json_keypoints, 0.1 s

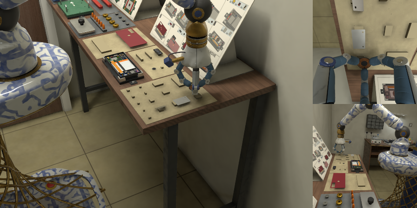R 536 -233 831, 1 -1 -100, 51 86 -1, 26, tips 0 -23 132, 18 10 132, -18 9 132. Base. Camera 36 -980 1436, 36 72 -60, 89 -45 -2
{"arm": {"points": [534.9, -232.3, 950.5, 524.1, -253.3, 830.7, 547.3, -213.6, 830.4], "thumb": [0.0, -23.0, 132.2], "index": [17.6, 9.8, 131.9], "middle": [-17.6, 9.3, 132.4]}, "base": [0.0, 0.0, 0.000]}

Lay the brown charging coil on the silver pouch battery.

{"arm": {"points": [518.9, -200.5, 957.6, 508.7, -219.7, 837.7, 530.0, -183.2, 837.5], "thumb": [0.0, -22.2, 131.2], "index": [15.5, 9.0, 130.9], "middle": [-15.0, 8.4, 131.3]}, "base": [0.0, -0.1, 0.000]}
